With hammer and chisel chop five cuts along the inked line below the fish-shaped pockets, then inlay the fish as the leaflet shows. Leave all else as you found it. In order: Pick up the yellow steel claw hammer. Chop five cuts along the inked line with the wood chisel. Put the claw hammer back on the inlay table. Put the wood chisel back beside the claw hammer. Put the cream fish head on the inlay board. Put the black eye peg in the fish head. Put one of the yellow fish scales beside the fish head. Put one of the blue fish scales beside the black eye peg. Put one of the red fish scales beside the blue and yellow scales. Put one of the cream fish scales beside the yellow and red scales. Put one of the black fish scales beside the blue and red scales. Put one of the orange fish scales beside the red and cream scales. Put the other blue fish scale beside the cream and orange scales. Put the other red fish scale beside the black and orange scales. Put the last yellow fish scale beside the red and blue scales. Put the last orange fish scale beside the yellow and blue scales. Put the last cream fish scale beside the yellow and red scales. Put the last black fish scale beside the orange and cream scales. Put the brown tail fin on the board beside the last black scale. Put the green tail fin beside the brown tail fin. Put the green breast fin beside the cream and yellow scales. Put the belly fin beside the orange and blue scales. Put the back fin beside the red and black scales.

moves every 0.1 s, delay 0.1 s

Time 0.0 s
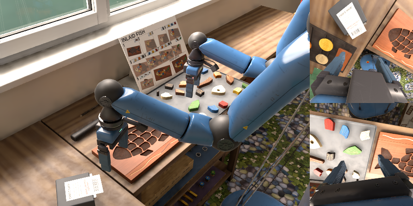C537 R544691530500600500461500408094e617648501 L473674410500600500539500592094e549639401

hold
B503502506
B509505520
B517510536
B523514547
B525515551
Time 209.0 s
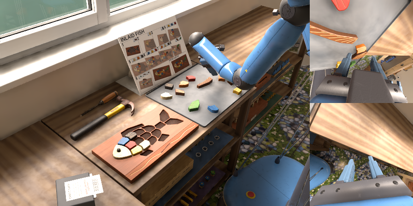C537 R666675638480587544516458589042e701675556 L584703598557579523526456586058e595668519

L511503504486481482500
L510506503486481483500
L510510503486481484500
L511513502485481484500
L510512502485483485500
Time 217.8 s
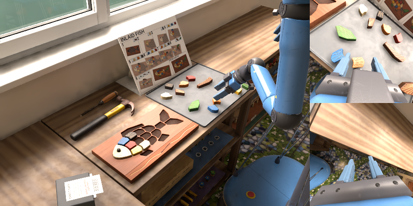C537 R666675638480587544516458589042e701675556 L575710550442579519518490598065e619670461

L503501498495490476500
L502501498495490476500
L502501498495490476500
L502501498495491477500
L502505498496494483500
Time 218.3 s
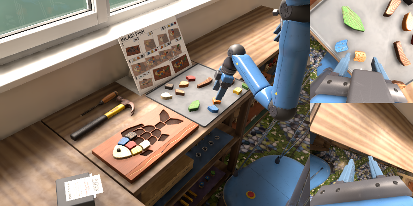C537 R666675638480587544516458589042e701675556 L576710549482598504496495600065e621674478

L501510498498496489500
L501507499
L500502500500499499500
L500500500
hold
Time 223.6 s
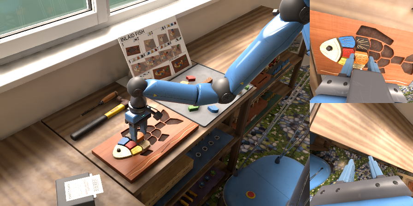C537 R666675638480587544516458589042e701675556 L487711475500600500566500575042e566661484

hold
L500503500
L500506501499501499500
L500507501
L500506500
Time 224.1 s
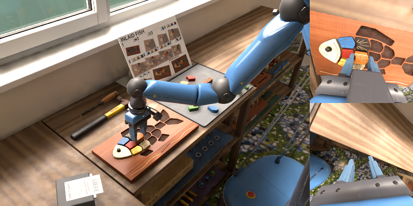C537 R665675638480587544516458589042e701675556 L487712476500600500567500575042e566660484

L500505500
L500504500
hold
hold
hold
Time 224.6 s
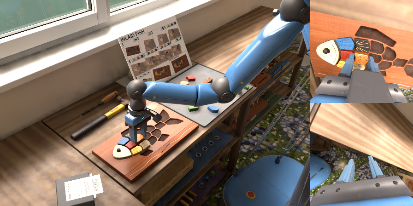C537 R666675638480587544516458589042e701675556 L486714476500600499567500574042e566660484

L500502500
hold
hold
L500503500500500500510
L500503500500500500505
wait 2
L500502500
hold
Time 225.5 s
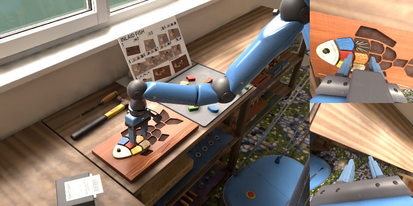C537 R666675638480587544516458589042e701675556 L486715476500600499567501574047e566661484

hold
hold
L501498500
L503492501
L512483508501501500500
L524478516501503500500
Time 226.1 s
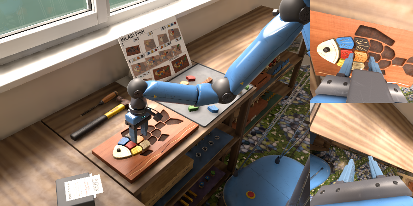C537 R665675638480587544516458589042e701675556 L488712476500600499567500574047e566661484

L539484525500505500500
L550493533500506500500
L554498536500506500500
L555499536500506500500
L554500536501507501500
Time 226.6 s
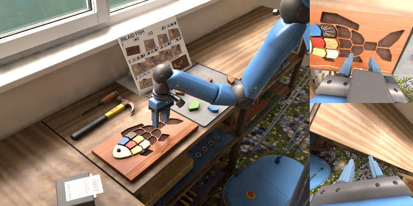C537 R666675638480587544516458589042e701675556 L511707493499600499574501567047e586670490

L554501536501507502500
L555500536501507502500
L555500536501506501500
L555500536501506500500
L555501535501507499500
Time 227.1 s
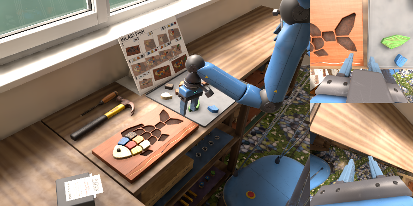C537 R666675638480587544516458589042e701675556 L541707513495600500582504558047e613675490

L555502535501507498500
L553504534500506497500
L544513528500505497500
L532520520499504497500
L518515511
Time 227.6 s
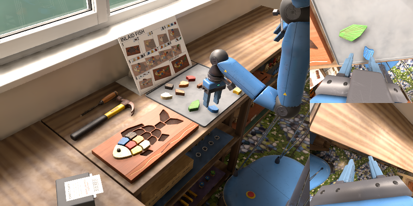C537 R666675638480587544516458589042e701675556 L568711530498600500588502548047e626674480

hold
L501501500501500499500
L500500500
L498499501500501500494
L489494507500509500500
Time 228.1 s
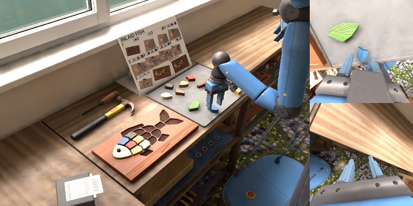C537 R666675638480587544516458589042e701675556 L570713532500600500588500547047e627674478

L478491514500518500500
L469493519500525500500
L466499521500529500500
L468505520500527500500
L474508516500522500500
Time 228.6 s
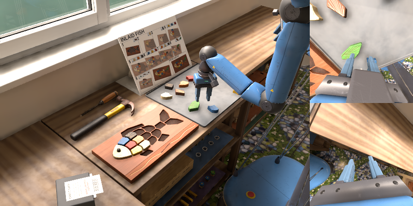C537 R665675638480587544516458589042e701675556 L556711540500600500600500508041e616675489

L486505508500513500500
L496501502
hold
hold
L511495494500491500506
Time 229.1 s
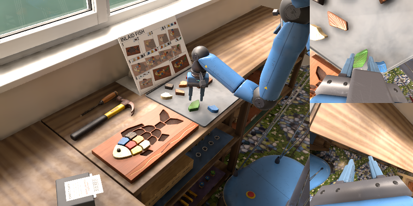C537 R666675638480587544516458589042e701675556 L551713543500600500600500492041e610675494

L523491487500481500500
L531493481500475500500
L535498479500472500500
L533504481500474500500
L526509485500479500500
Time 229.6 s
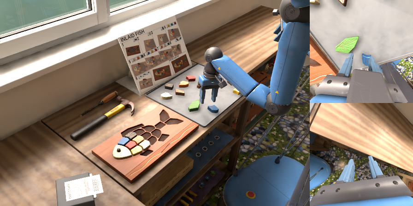C537 R666675638480587544516458589042e701675556 L565711535500600500595500532047e620675485

L514507491500488500500
L504502497500496500500
hold
hold
L494496504500491499500
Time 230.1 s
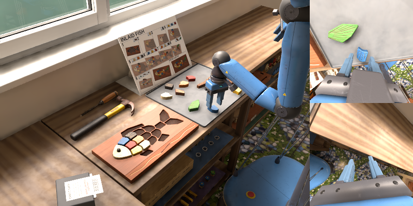C537 R665675638480587544516458589042e701675556 L570713532500600500589500546047e627674478

L487492507500481500500
L482493510500475500500
L481497511500472500500
L480499511500471500500
L480499511500471500500
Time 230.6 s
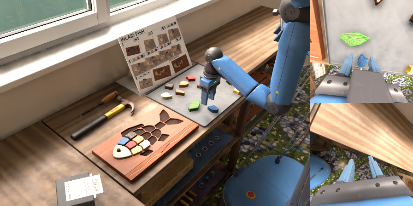C537 R665675638480587544516458589042e701675556 L562711537500600500563500578047e620675485

L480500512500471500500
L480502512500471500500
L482505510500474500500
L485507508500479501500
L492505505500488501500
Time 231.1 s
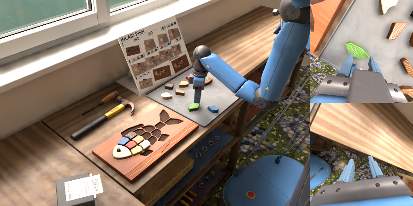C537 R665675638480587544516458589042e701675556 L552712542501600500515500599047e611675493

hold
L500500500501500500500
hold
L500499499500500500500
hold
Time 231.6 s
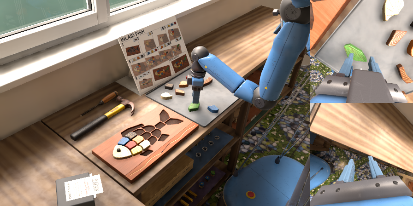C537 R666675638480587544516458589042e701675556 L550713543500600500508500600047e610675494

L501499500500502500500
L507496497500509500500
L513493493500518500500
L517493490500524500500
L519496489500528500500
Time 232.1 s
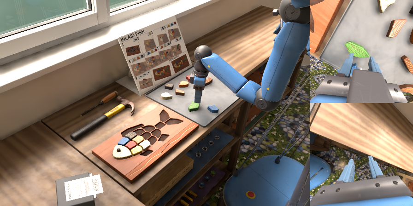C537 R665675638480587544516458589042e701675556 L554711541500600500527500596047e612675492

L520499488500530500500
L521500488500530500500
L521501489500529500500
L520502489500529500500
L517505490500526500500
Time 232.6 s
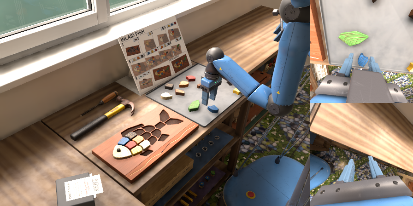C537 R666675638480587544516458589042e701675556 L565711535500600500574500567047e621675484

L514508492500521500500
L509505495500512500500
L503501498
L500500500
L500500500499500499500
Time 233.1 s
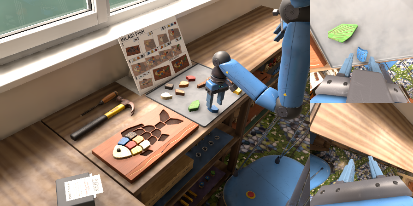C537 R666675638480587544516458589042e701675556 L571713532499600500589500546047e627674478

L500500500
L500500500500500500500
hold
L500501500
L500506500
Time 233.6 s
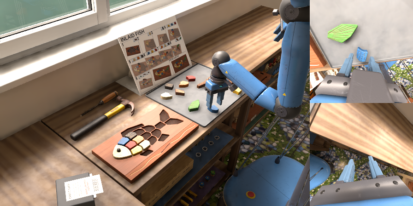C537 R666675638480587544516458589042e701675556 L571713532500600500589500545047e626674478

L500511501
L500512501
L501510500
hold
L500501499
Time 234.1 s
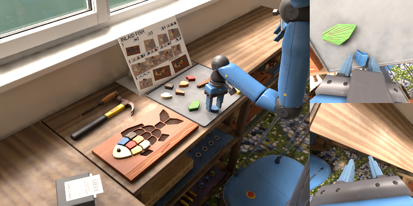C537 R666675638480587544516458589042e701675556 L571718532500600500589500545047e627674478

hold
L500500500
L500500500501501500494
hold
L500500500500500500500
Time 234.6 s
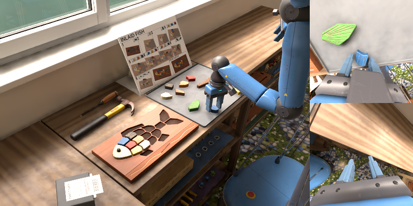C537 R666675638480587544516458589042e701675556 L571719532500600500589500545047e627674478

hold
L500499501500500500494
hold
L500500500500500500494
hold
